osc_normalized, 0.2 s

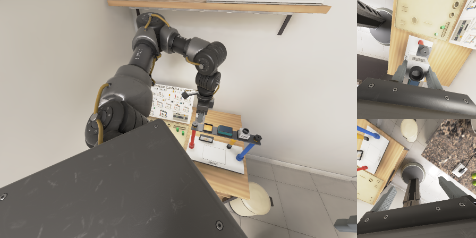R 351 -160 536, 0 0 -100, 0 -100 0, 110. L 404 353 387, 0 0 -100, 71 70 0, 45. Base. Head 58 49. Camera 92 67 832, 35 56 -75, 85 -53 0

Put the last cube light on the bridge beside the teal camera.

[0.000, 0.000, 0.000, 0.000, 0.000, 0.000, -1.00, 0.195, -0.079, -0.006, -0.007, -0.007, -0.043, 0.36, 0.000, 0.000, 0.000, 0.000, 0.000]
